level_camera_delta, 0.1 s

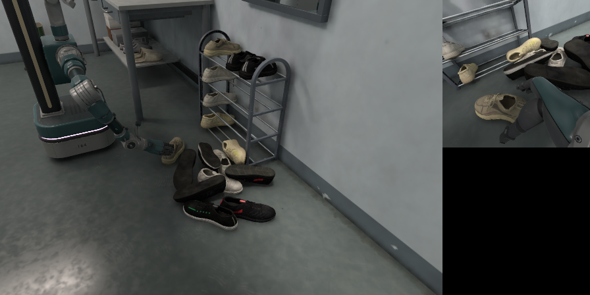R -311 945 1379, 15 63 76, 98 2 -21, 96, tips 15 -14 122, 21 103 125, 4 108 124, -13 109 121, -28 106 100. Base. Camera 1057, 1 57 82, 100 -2 0

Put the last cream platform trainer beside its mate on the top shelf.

R510521497512500499499i500504498m500500500r500500500l499499501 B500500500
